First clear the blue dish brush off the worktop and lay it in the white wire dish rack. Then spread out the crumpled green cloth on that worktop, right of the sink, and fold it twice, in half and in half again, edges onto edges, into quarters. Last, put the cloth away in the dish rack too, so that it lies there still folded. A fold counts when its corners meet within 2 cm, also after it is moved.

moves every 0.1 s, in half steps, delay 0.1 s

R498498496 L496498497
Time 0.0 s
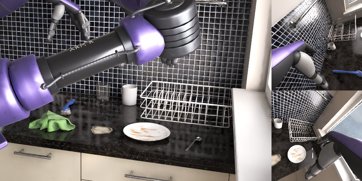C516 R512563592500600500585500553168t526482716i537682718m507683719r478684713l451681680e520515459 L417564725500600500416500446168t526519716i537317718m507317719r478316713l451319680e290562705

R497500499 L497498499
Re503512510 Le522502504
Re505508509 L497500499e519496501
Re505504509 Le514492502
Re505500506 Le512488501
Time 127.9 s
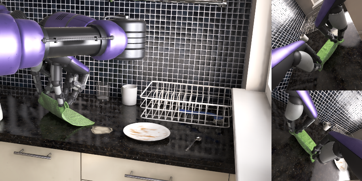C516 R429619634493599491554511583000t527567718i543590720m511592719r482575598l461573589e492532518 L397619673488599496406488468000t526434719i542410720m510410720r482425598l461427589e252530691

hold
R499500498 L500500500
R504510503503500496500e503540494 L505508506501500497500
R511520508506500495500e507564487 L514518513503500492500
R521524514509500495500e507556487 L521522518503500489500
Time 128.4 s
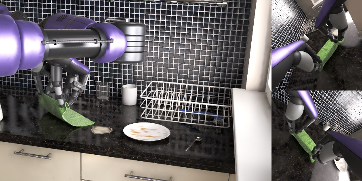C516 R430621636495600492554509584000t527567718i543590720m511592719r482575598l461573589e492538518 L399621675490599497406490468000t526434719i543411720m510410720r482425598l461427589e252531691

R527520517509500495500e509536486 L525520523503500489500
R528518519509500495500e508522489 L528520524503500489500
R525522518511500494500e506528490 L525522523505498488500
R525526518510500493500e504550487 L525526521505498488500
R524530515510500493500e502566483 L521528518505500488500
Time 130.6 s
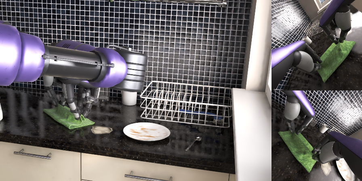C516 R444637646505600507554491584000t527567718i543590720m511592719r482575598l461573589e493554513 L413637686508600502406508468000t526434719i543411720m510410720r482425598l461427589e256534693

R504508503 L501508502
R505510504 L502510504
R504508503 L504508503
R502502499 L500504500502498499500
hold
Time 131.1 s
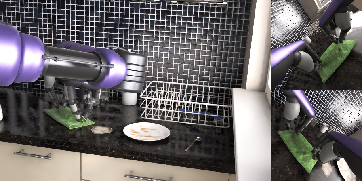C516 R445639647505600507554492584000t527567718i543590720m511592719r482575598l461573589e493555513 L414639687508600503406508467000t526434719i543411720m510410720r482425598l461427589e258535693

R499498498
hold
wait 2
Li496512495m500512494r500499500
Rt501516494i497495497m499497497r500499503l501499503 Lt502483494i497504497m500504496r500501503l501501503
Rt500498498i499510500m500510499r500498507l502497509 Lt501501497i499489500m500489498r500504511l502503510
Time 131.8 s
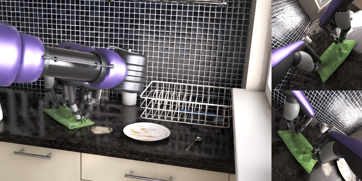C516 R445639647505600507554491584000t527567718i543590720m511592719r482575598l461573589e493555513 L414639687508600503406508467000t526433719i543411720m511410720r483425598l461427589e257535693

Rt500486499i498511498m500517499r501494512l501497509 Lt500514499i500483499m500479500r500503509l501502510
Rt500483500i499518500m500519501r500497513l501498506 Lt500518500i499481500m500481500r500503513l501503511
Rt500485501i500517500l500499503 Li500484500m500487501l501502507
Rt500495501i501510501m500505501r500501505l501500503 Lt500505500i499493500m500496500r500502505
Rr500500503 Lr500500502
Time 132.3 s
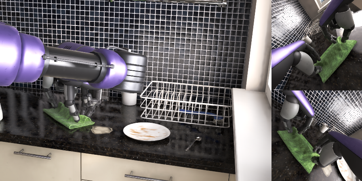C516 R445639647505600507554491584035t526551717i541611720m511613719r483570614l462570599e493555513 L414639687508600503406508467035t526449717i541388720m511387719r483430614l463432603e257535693

Rt500501500i500499500m500499500l501500503 Lt500499500i500501500m500501500
hold
Rl500499502
Rl501499502
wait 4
L498498496
hold
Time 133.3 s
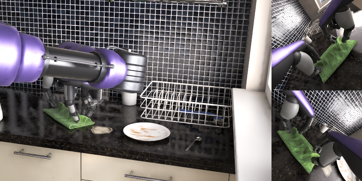C516 R445639647505600507554491584034t527552718i541612720m511612719r483570616l463569604e493555513 L414639687508600503406508467034t526448717i541388720m511388719r483430615l463432604e257535693

hold
hold
R497478499 L498478501t500509500i500492500m500491500
R500456500 L500456500500502500500t500514500i500486500m500486500
R507436492500498500500 L504438495500506500500
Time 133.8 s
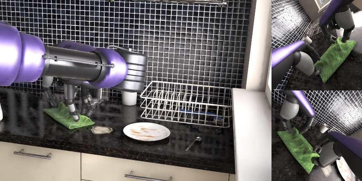C516 R445635647505600508554491583034t527552718i541612720m511612719r483570616l463569604e494553513 L415635687508600503406509467049t526456717i541381720m511380719r483430615l463432604e256534693

R511436483498496501500 L507440492501510502500
R513454482498492501500e524488476 L508460489499520503500
R512476480498488501500 L507482487499530503500
R513492473496486502500 L506496486499534503500
R516490469496488502500 L509496482501534502500
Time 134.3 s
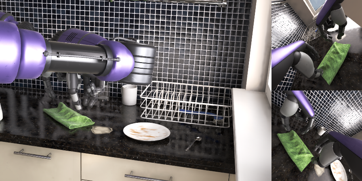C516 R449625642504600507547492588034t527552718i541612720m511612719r483570616l463569604e501547507 L416626684506600502401506489062t526462717i541374720m511374719r483430615l463432604e257533693

R519486467496488502500 L510492481501532502500
R516486467496488502500 L509492482500532500500
R515488468496488502500 L507496483498532501500
R517490468496488502500 L508498480499532503500
R519490467496488502500 L509496479499532503500e559508523
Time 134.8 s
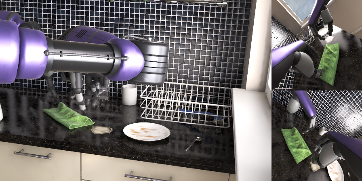C516 R454622634503600506536494593034t526552718i541612720m511612719r483570616l463569604e509544496 L419625679505600501402505521062t526462717i541374720m511374719r483430615l463432604e262534695

R519488467496488502500 L508496480499532503500
R516488467495488503500 L509494482499532503500
R516488467494488501500 L508496480499532503500
R517488468496488500500 L509496482499532503500
R517488468496488502500 L509496479500534504500
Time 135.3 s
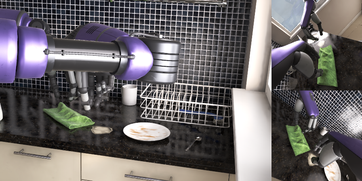C516 R459619625502600503525496597034t526552718i541612720m511612719r483570616l463569604e515540486 L422624674503600500414503551062t526462717i541374720m511374719r483430615l463432604e272535699

R517488468496488502500 L509494477500534504500
R517490468496488502500 L508496480502532504500
R514490470496490502500 L507498483502528504500
R513490473496490502500 L507496483500526504500
R509490479496492502500 L505496488499520503500e567508512
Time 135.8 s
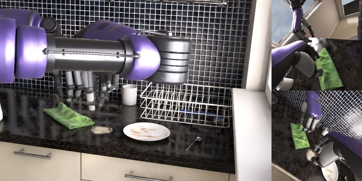C516 R463616617501600502514498599034t526552718i541612720m511612719r483570616l463569604e520537476 L424623669501600500434500575062t526462717i541374720m511374719r483430615l463432604e285538702

R506494486 L503498492499512503500
R503496492497498499500 L498498496501504502500
hold
hold
L499500498500500500500
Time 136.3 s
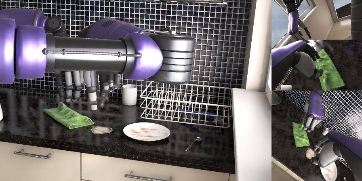C516 R465615615500600500511500599034t526552718i541612720m511612719r483570616l463569604e521536474 L424623668500600500438500578062t526462717i541374720m511374719r483430615l463432604e288538703

hold
L499502498
L499514494
L502532486
L503546480
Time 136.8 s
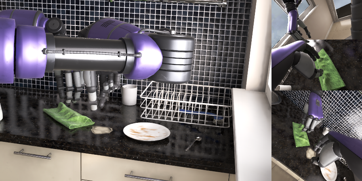C516 R465615615501600500512500599034t526552718i541612720m511612719r483570616l463569604e521536474 L425626666499600500438500579062t526462717i541374720m511374719r483430615l463432604e289539703

L503548480
L501540484501500497500
L499530489
L498524496
L499524498
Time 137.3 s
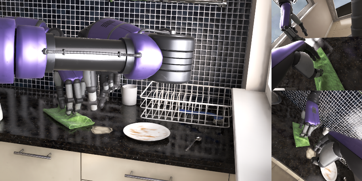C516 R465615615501600500512500599034t526552718i541612720m511612719r483570616l463569604e521536474 L426637663499600500438500579062t526462717i541374720m511374719r483430615l463432604e291543703

L496526497
L496522497e526510502
L497510499
hold
hold
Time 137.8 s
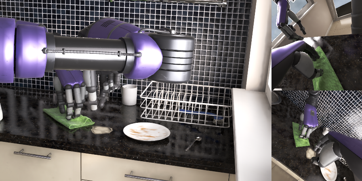C516 R465615615501600500512500599034t526552718i541612720m511612719r483570616l463569604e520536474 L426642663500600500438500579062t526462717i541374720m511374719r483430615l463432604e291543703

hold
L499502498
L499504498m500499500
hold
L498504501
Lt501500501
hold
Lt500496501i500505500m500503501
Lt500494500m500504501
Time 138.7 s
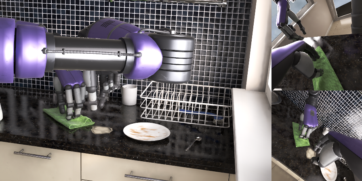C516 R465615615501600500512500599034t526552718i541612720m511612719r483570616l463569604e520536474 L426642663500600500438500579061t526462718i541375720m511375719r483430615l463432604e291543703

Lt500493500i500506500
L497504499t500493499i500506500m500505500
Lt500494500i500506500m500506500
Lt500494500i500506500
Lt500495500i500506500m500505500
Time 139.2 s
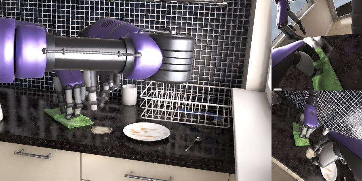C516 R465615615501600500512500599034t526552718i541612720m511612719r483570616l463569604e520536474 L426642663500600500438500579044t526454718i541384720m511383719r483430615l463432604e291543703

Lt500494500i500506500m500505500
Lt500494500i500506500m500505500
Lt500494499i500507499m500505500
Lt500493499i500507499m500505500
Lt500494499i500506499m500505500
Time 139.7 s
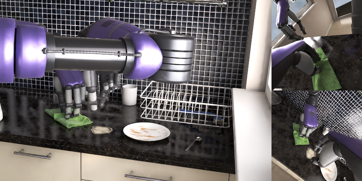C516 R465615615501600500512500599034t526552718i541612720m511612719r483570616l463569604e520536474 L426642663500600500438500579028t526446718i542393719m511391719r483430615l463432604e291543703

Li500504500m500505500
Lt500496500i500504500m500504500
Lm500504500
Lt500496500i500504500m500504500
Lt500495500i500504500m500504500
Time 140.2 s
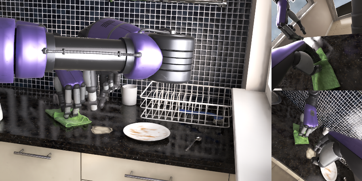C516 R465615615501600500512500599034t526552718i541612720m511612719r483570616l463569604e520536474 L426642663500600500438500579016t526441718i542399719m511397719r483430615l463432604e291543703

Lt500495500i500504500m500504500
Lt500495500i500505500m500504500
Lt500494500i500505500m500504500
Lt500494500i500505500m500505500
Lt500498499i500506500m500505500
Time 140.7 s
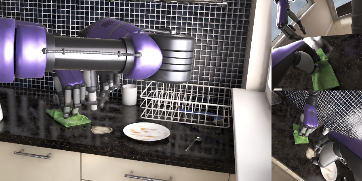C516 R465615615501600500512500599034t526552718i541612720m511612719r483570616l463569604e520536474 L426642663500600500438500579007t526437719i542404720m511402719r483430615l463432604e291543703

Li499507500m500506500
Li499503499m500506499
Lm500506499
Lt501492498i499505498m499503498
Lt502484496i498510498m499506497r500499496l500499496
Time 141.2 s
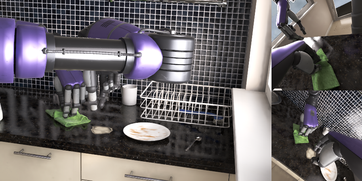C516 R465615615501600500512500599034t526552718i541612720m511612719r483570616l463569604e520536474 L426642663500600500438500579005t526438718i542407720m511407720r483430615l463432604e291543703

Lt503476493i497514496m499509495r500500495l501499495
Lt503474492i497514495m499510495r500500495
Lt503474492m499511495r500500495l501499496
Lr500499495l501499496
Lr500499495l501499496
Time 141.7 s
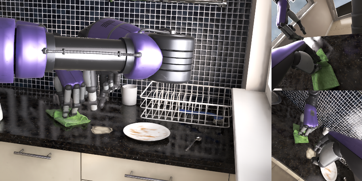C516 R465615615501600500512500599034t526552718i541612720m511612719r483570616l463569604e520536474 L426642663500600500438500579001t526437718i542410720m511407719r483429607l463430597e291543703

Li496513495r499499495l500499496
Lr499499495l500499496
Lr499499495l500499496
Lr500498496l500499496
Ll500499497
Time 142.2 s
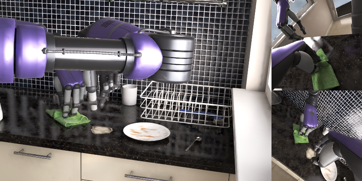C516 R465615615501600500512500599034t526552718i541612720m511612719r483570616l463569604e520536474 L426642663500600500438500579002t526437718i542410720m511407719r483428600l462428591e291543703

Lr500498498l500499498
Lr499497498l500499499
hold
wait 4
L497484499
L497464499
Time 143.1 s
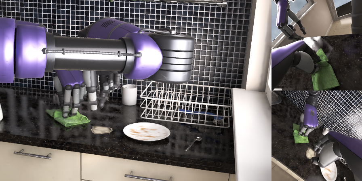C516 R465615615501600500512500599034t526552718i541612720m511612719r483570616l463569604e520536474 L426641663500600500438500579001t526436718i542410720m511407719r482425598l461427589e291543703

L499446498499500498500
L500436496t503474492
L503426494497500499500
L506418490497500499500m499511495e528484506
L512418480495500498500i496514495e535484507
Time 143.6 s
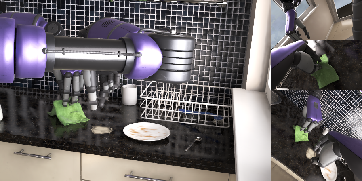C516 R465615615501600500512500599034t526552718i541612720m511612719r483570616l463569604e520536474 L427623662502600499438502578001t526436718i542410720m511407719r482425598l461427589e288539703

L519426472495500498500
L523448470495500498500
L521470475496500497500
L510488484t503474491
hold
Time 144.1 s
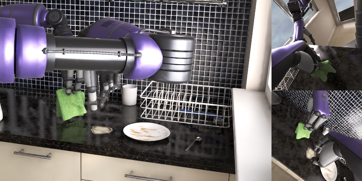C516 R465616615501600500512500599034t526552718i541612720m511612719r483570616l463569604e520536474 L432611655504600495438506578001t526436718i542410720m511407719r482425598l461427589e292536703

hold
hold
hold
L499498498
hold
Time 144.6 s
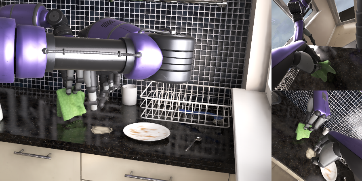C516 R465615615501600500512500599034t526552718i541612720m511612719r483570616l463569604e520536474 L432611655504600495438507578001t526436718i542410720m511407719r482425598l461427589e292536703

hold
hold
hold
hold
hold
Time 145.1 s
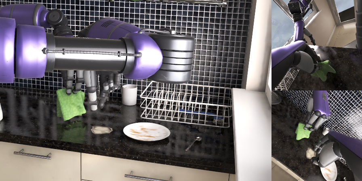C516 R465615615501600500512500599034t526552718i541612720m511612719r483570616l463569604e520536474 L432611655504600495438507578001t526436718i542410720m511407719r482425598l461427589e292536703

L491498518501500502500
L485500540504500503500
L479500554505500504500
L479504554505500506500
L482514543505500506500
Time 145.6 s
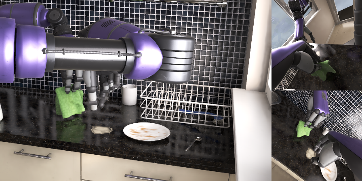C516 R465615615501600500512500599034t526552718i541612720m511612719r483570616l463569604e521536474 L428612666502600498438503578001t526436718i542410720m511408719r482425598l461427589e289536703

L488528529m499512495e527502504
L491540514504500503500e531508504
L496540505
L495540503t503473491
L490538507
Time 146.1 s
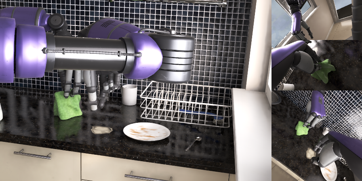C516 R465615615501600500512500599034t526552718i541612720m511612719r483570616l463569604e520536474 L427622670500600499438501578001t526437718i542410720m511408720r482425598l461427589e289538703

L484532517
L476528524502500499500
L475524526
L475524526
L475522526
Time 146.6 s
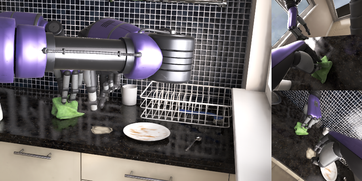C516 R465615615501600500512500599034t526552718i541612720m511612719r483570616l463569604e520536474 L421630677500600500438500579001t526437718i542410720m511408720r482425598l461427589e285539702

L476522528
L478520527
L480518522
L488510511
hold
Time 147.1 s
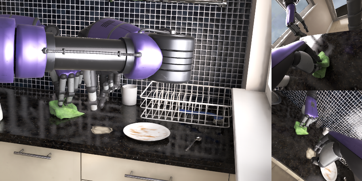C516 R465615615501600500512500599034t526552718i541612720m511612719r483570616l463569604e520536474 L417635683501600499438501579001t526437718i542410720m511408720r482425598l461427589e281540701

hold
Lm499511494
Lt502483494i498505497m499503496r500501503l501501503
Lt501500498i500489500m500489499r500504511l502504509
Lt500512499i499487498m500484499r500503510l501503510
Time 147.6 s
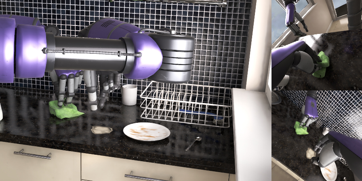C516 R465615615501600500512500599034t526552718i541612720m511612719r483570616l463569604e520536474 L417635683500600500438500579003t526435717i542407720m511405718r482427602l462428592e281540701

Lt501515500i499482500m500481501r500503513l501503511
Lt500515501i500482499m500486501
Lt500505501i500489501m500494501r500502505l501501504
Li501497500r500500502l501500502
Lt500498500m500501500
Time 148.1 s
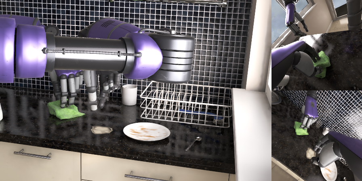C516 R465615615501600500512500599034t526552718i541612720m511612719r483570616l463569604e520536474 L417635683500600500438500579038t526451718i541386720m511386719r483430615l463432604e281540701

Li500501500
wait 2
Rt500495500i500505500m500505500 L496474502t500504500i500496500m500496500
R496500500 L494452505e523490506
R489500508500502500500 L490436515500494500500m500497500
R481502515500506500500 L484440522500488500500
